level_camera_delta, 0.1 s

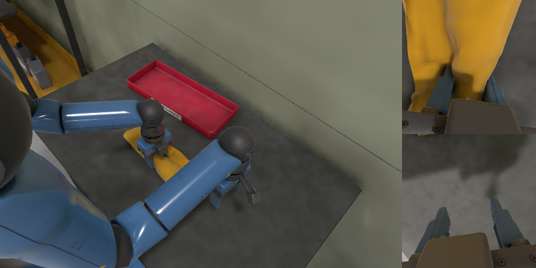R 95 708 363, 0 100 0, 73 0 68, 60. L -109 808 533, 0 100 0, -73 0 -68, 42. Base. Camera 821, 3 78 62, 100 -4 0

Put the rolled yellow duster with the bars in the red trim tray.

R500500500 L499498500500500500490 B500500500
